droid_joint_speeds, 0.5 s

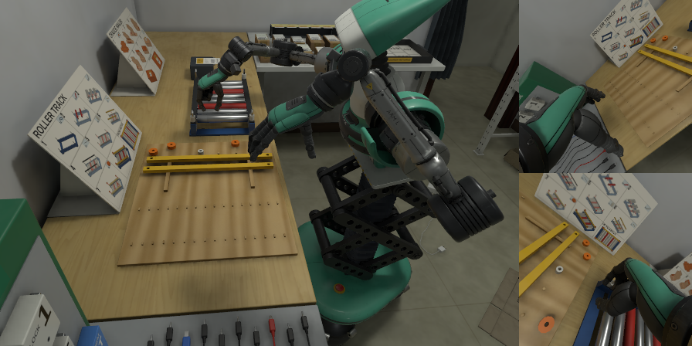R joints 94 51 -65 112 59 -88 56, 574 -168 135, 0 0 -100, 100 -2 0, 16, tips 15 25 124, 15 68 126, 7 43 74, -10 41 66, -22 39 59. L joints 132 88 -71 118 99 -96 23, 418 344 301, 0 1 -100, -99 16 0, 96, tips 15 12 123, 21 -106 124, 4 -106 125, -13 -107 122, -28 -104 102. Torso joints 148. Base. Camera 550 924 710, -11 -78 -62, -99 11 4

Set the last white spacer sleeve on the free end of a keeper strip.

[0.00, -0.62, -0.22, -0.40, -0.32, -0.07, 0.36, 0.84, 0.000, 0.000, 0.000, 0.000, 0.000, 0.000, 0.000, 0.000, 0.000, 0.000, 0.000, 0.000, 0.000, 0.000, 0.000, 0.00, 0.00, 0.00, 0.01, 0.00, 0.00, 0.00, 0.00, 0.000, 0.000, 0.000, 0.000, 0.000, 0.000, 0.000, 0.000, 0.000, 0.000, 0.000, 0.000, 0.000, 0.000, 0.000, 0.002, 0.000, 0.000, 0.000]
